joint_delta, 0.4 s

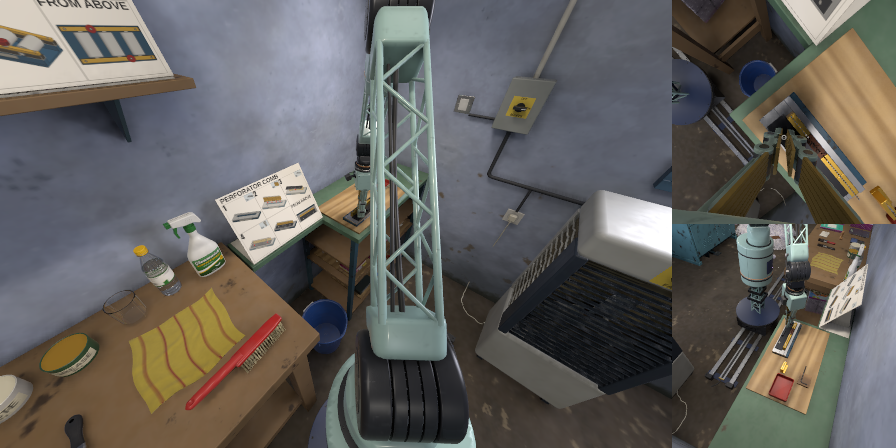R joints 50 44 103 0 33 87, 530 -599 915, 0 0 -100, 69 -73 0, 8. Torso joints 162. Base. Camera 36 147 1600, 50 -57 -65, -75 -66 0

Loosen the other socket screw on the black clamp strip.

R500500500498500124492 B500500500
